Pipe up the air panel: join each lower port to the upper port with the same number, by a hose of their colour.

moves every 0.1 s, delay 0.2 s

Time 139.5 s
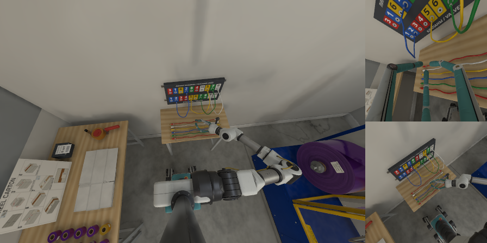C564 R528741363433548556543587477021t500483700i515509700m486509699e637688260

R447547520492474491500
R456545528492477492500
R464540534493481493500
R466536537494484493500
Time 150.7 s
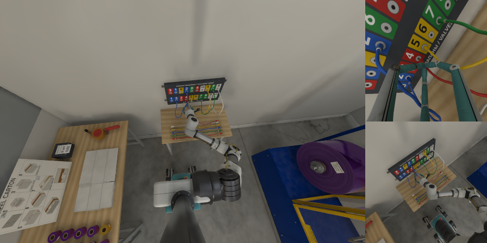C564 R512744409492547588504588453003t500490700i506500696m494498695e588729293

hold
Rm517496493
hold
R499498502
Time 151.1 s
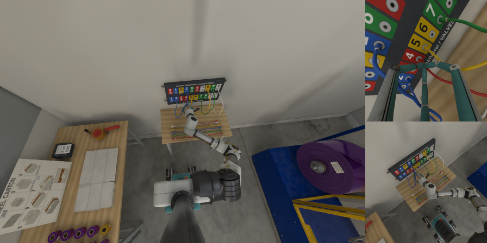C564 R511745411492547588504588453003t500490700i506500696m494498695e587729294

hold
hold
R499500502507501501500
R498502502513501502500
R498504502519500502500
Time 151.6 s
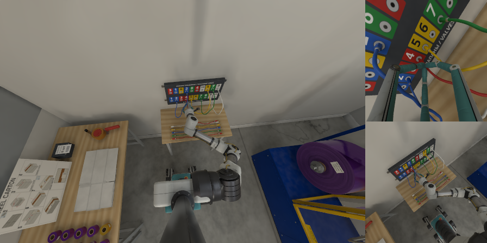C564 R511744411492547588504588453002t500490700i506500696m494498695e587729295

R498504503521500502500
R497505503522500502500
R497505503521500502500e491516478
R497504507515499502500e491511487
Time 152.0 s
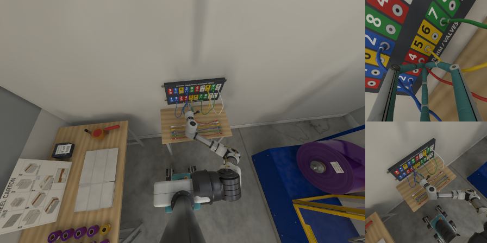C564 R511744412492529595502596471002t500490700i506500696m494498695e587733289

R497502512509499501500
R498500515
R499499516
R499498515t500502500
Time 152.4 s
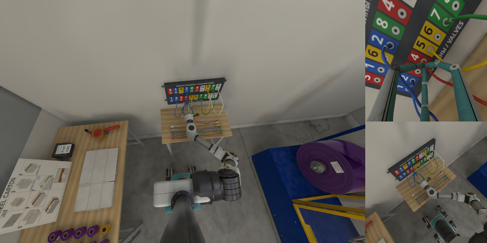C564 R510745414491514599500599486003t500490700i506500696m494498694e584737284

R499498512
Rt500503500
Rt500505500
Rt500506500
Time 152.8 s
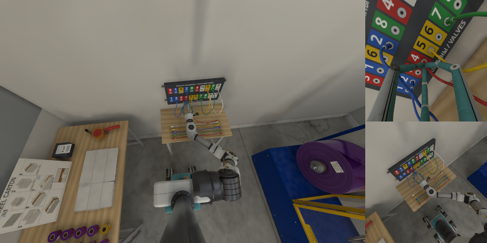C563 R510745417491513599500599487002t500490700i507500695m494498694e583737286

Rt500507499
hold
Rt500507498
R500500508t500507497
R501500501
R501500497t500507496
R501499494
R501499494t500503499
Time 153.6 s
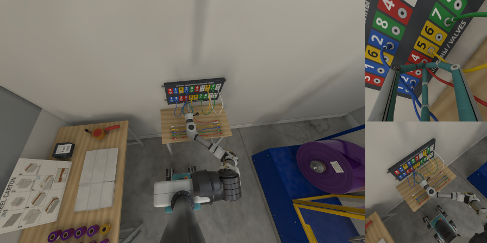C564 R510745416490513599500599487002t500491700i506501695m494499694e583737285

Rt500501500
hold
Rt500501500
hold
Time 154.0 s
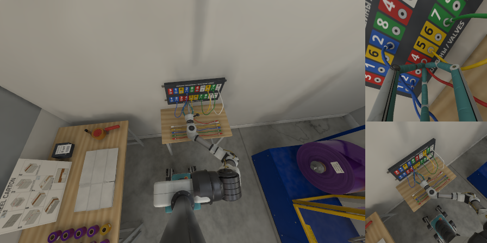C564 R511745413491513599500599487002t500491699i506500696m494498695e585737283

hold
Rt500492500i507508503m494510504
Ri509509504m492511505
Ri508508503
Rt500499500i505504501m495507502
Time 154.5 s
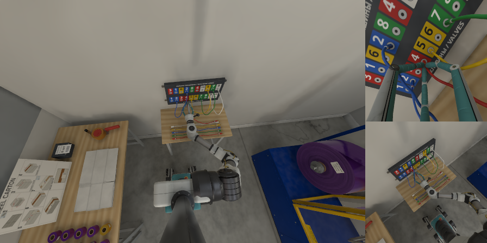C564 R511744413491513599500599487013t500483700i510505698m490502697e585737283

hold
hold
hold
hold
hold
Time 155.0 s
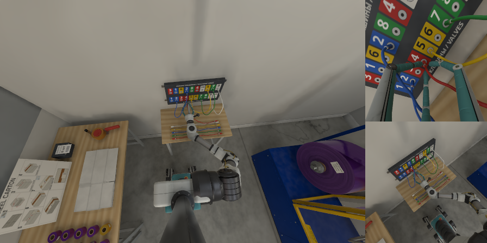C564 R511745413491513599500599487021t500482700i514508699m485508699e585737282

R500483494t500501500
R500465489m500500501
R501444485i501501501
R501434481m501500500
R503440468
R504453452500501500500
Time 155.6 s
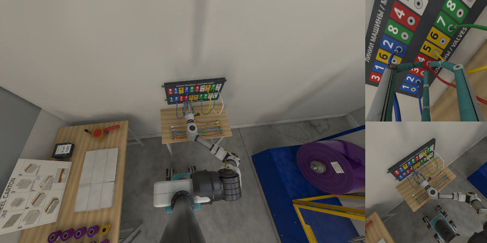C564 R511736410491513599500599487022t500483700i515509699m485509700e587736283

R506474436499503500500
R506489427498505501500
R507501424497507502500
R510508425496509503500
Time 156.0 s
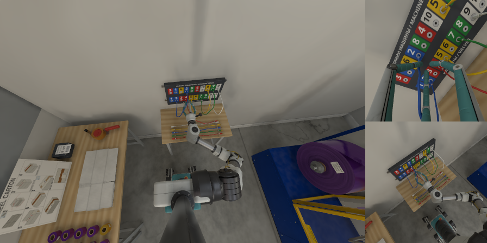C564 R513720397491513599500599487021t500483700i515509700m486509700e592734280

R520517434493515504500
R531525447491521505500
R542534468490528506500
R549539487490532506500
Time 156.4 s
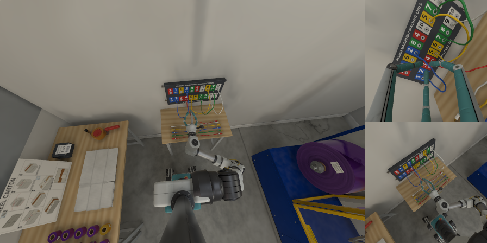C564 R517722374500518598496598482021t500483700i515509700m486509700e593739266

R553541504489534506500e468515495
R554541515488535507500e465513507
R554541521486534508500
R553541525484532509500
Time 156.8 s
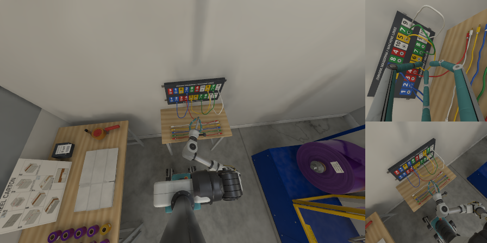C564 R534735366529530591482595475021t500483700i515509700m486509700e584745258

R551543527482529510500
R548545528482527511500
R538549529483525511500
R528550529486523510500
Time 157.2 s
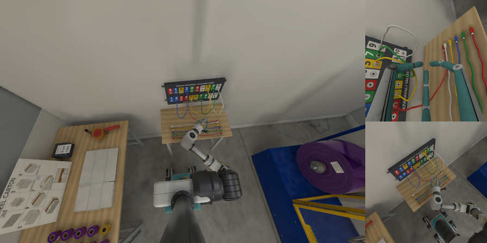C564 R554750373555548568462587469021t500483700i515509700m486509700e573748264

R522546525489519508500
R520538519492516506500
R516524511495510503500
R509512505497505502500
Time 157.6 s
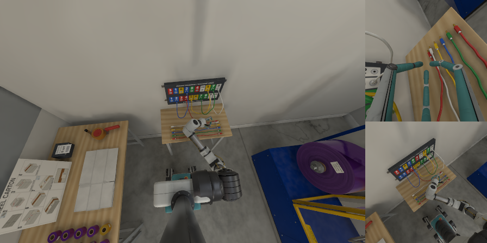C564 R566768380564564542444576468021t500483700i515509700m486509700e563747275

hold
hold
R499499499500500500500
hold
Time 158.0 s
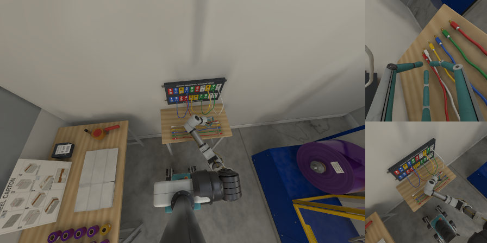C564 R571774382565568533439573470021t500483700i515509700m486509700e560746279

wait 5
R499498499
hold
hold
R510500503
R520502507
R530505511
R533507512
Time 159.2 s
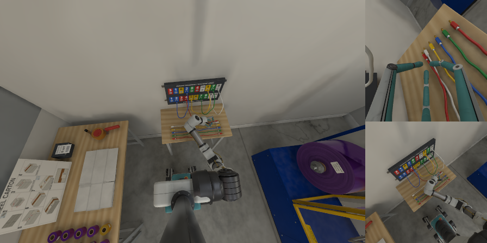C564 R571775383565568533439573469021t500483700i515509700m486509700e560746279

R527512510
R520516508
R509513508
R501507511
